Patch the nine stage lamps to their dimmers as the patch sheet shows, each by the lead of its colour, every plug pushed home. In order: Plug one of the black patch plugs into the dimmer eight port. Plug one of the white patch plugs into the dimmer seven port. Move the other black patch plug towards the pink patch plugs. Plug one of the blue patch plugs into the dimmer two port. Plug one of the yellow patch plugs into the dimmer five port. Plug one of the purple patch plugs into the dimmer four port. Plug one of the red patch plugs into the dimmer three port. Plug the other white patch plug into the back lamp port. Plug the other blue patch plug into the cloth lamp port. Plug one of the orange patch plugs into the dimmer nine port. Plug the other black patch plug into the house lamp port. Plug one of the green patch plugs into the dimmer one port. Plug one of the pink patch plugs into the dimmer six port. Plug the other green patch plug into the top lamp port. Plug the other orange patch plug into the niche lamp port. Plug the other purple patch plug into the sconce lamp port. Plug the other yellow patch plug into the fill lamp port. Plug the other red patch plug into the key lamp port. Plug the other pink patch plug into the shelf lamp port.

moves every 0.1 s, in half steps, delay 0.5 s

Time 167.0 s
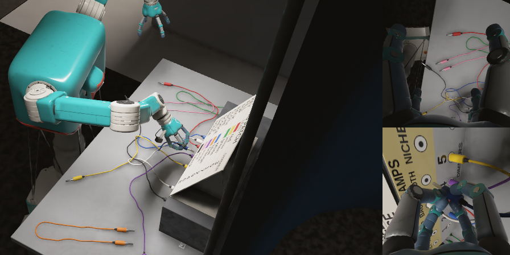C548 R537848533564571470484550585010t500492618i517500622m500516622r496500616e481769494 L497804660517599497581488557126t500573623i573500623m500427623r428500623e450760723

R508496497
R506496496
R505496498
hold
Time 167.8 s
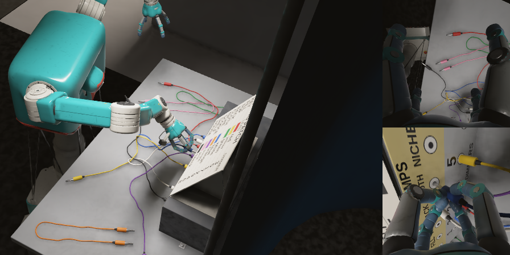C548 R542848530567568469486552584010t500492618i517500622m500516622r496500616e481770493 L497804660517599497581488557126t500573623i573500623m500427623r428500623e450760723

hold
hold
hold
hold
hold
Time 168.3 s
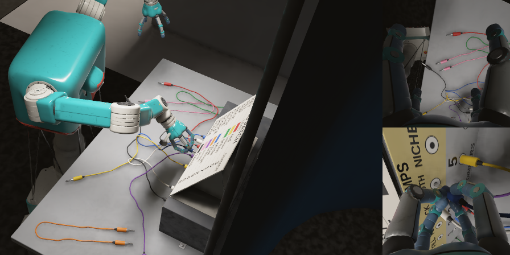C548 R542848530567568469486552584010t500492618i517500622m500516622r496500616e481770493 L497804660517599497581488557126t500573623i573500623m500427623r428500623e450760723

hold
hold
R506496496t500507495i475500484m500476484r510500493
R515496491t500509494i473500482m500473482r512500491
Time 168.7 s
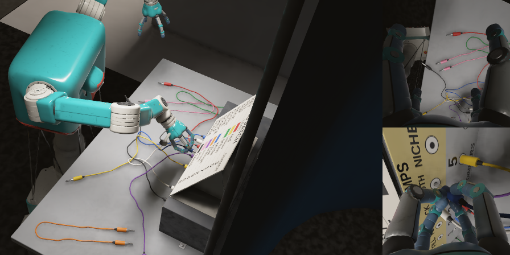C548 R542848530567568469486552584010t500492618i517500622m500516622r496500616e481770493 L497804660517599497581488557126t500573623i573500623m500427623r428500623e450760723

R521496487i472500481m500473481r513500490
R525496483r512500491
R529496482
R529494482m500474482
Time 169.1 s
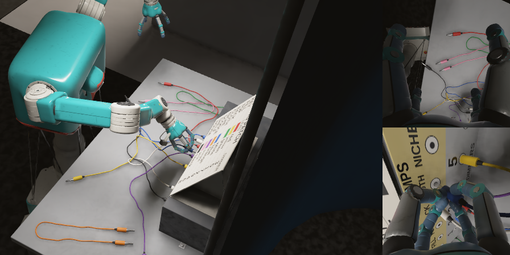C548 R543848530567568469486552584010t500492617i517500622m500516621r496500616e481770493 L497804660517599497581488557126t500573623i573500623m500427623r428500623e450760723

R527496483r512500492
R522496485
hold
R518496488
